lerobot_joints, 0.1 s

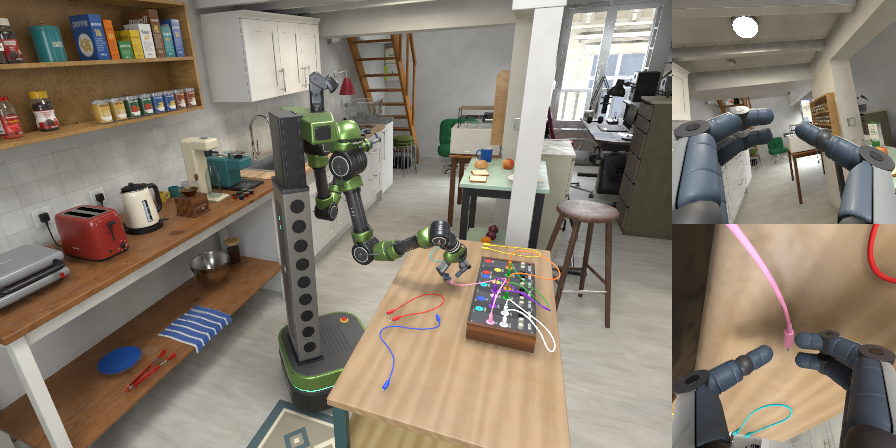R joints 53 6 115 34 -92 148, 404 -510 30, 6 13 -99, -99 15 -4, 21, tips 0 -20 130, 12 19 131, -12 18 131. L joints 41 1 143 58 -53 29, 497 474 450, 69 52 51, 69 -69 -22, 21, tips 0 20 130, 12 -18 131, -12 -18 131. Torso joints 529. Base. Camera -446 -1693 877, 28 88 -39, 95 -32 -5
{"right_j1.pos": 53.1, "right_j2.pos": 6.3, "right_j3.pos": 114.9, "right_j4.pos": 33.6, "right_j5.pos": -91.8, "right_j6.pos": 148.5, "right_grip.pos": 17, "right_thumb_x.pos": 0.0, "right_thumb_y.pos": -19.8, "right_thumb_z.pos": 129.9, "right_index_x.pos": 11.5, "right_index_y.pos": 19.1, "right_index_z.pos": 130.6, "right_middle_x.pos": -11.5, "right_middle_y.pos": 18.2, "right_middle_z.pos": 130.9, "left_j1.pos": 41.0, "left_j2.pos": 1.5, "left_j3.pos": 143.3, "left_j4.pos": 57.7, "left_j5.pos": -52.6, "left_j6.pos": 28.9, "left_grip.pos": 17, "left_thumb_x.pos": 0.0, "left_thumb_y.pos": 19.7, "left_thumb_z.pos": 129.5, "left_index_x.pos": 11.5, "left_index_y.pos": -18.3, "left_index_z.pos": 130.7, "left_middle_x.pos": -11.5, "left_middle_y.pos": -18.4, "left_middle_z.pos": 130.6, "t1.pos": 528.5, "forward.pos": 0.0, "left.pos": 0.0, "turn_left.pos": 0.0}

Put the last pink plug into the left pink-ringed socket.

{"right_j1.pos": 52.0, "right_j2.pos": 4.9, "right_j3.pos": 116.7, "right_j4.pos": 30.6, "right_j5.pos": -89.9, "right_j6.pos": 148.3, "right_grip.pos": 17, "right_thumb_x.pos": 0.0, "right_thumb_y.pos": -20.0, "right_thumb_z.pos": 130.1, "right_index_x.pos": 11.5, "right_index_y.pos": 19.1, "right_index_z.pos": 130.7, "right_middle_x.pos": -11.5, "right_middle_y.pos": 18.7, "right_middle_z.pos": 130.6, "left_j1.pos": 41.0, "left_j2.pos": 1.5, "left_j3.pos": 143.3, "left_j4.pos": 57.8, "left_j5.pos": -52.6, "left_j6.pos": 28.9, "left_grip.pos": 16, "left_thumb_x.pos": 0.0, "left_thumb_y.pos": 19.6, "left_thumb_z.pos": 129.6, "left_index_x.pos": 11.5, "left_index_y.pos": -18.2, "left_index_z.pos": 130.8, "left_middle_x.pos": -11.5, "left_middle_y.pos": -18.9, "left_middle_z.pos": 130.8, "t1.pos": 528.5, "forward.pos": 0.1, "left.pos": 0.1, "turn_left.pos": 0.0}
